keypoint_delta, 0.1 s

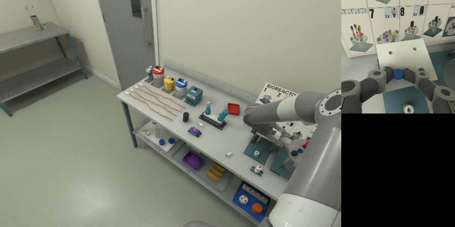R 527 730 595, 59 74 33, 58 -9 -81, 10, tips 0 -18 174, 30 114 166, 0 15 177, -30 114 166. Base. Camera 879, 0 72 70, 100 0 0

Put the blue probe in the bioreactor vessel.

R500498500506500491494502508t500531484i500494504m500455472r500492505
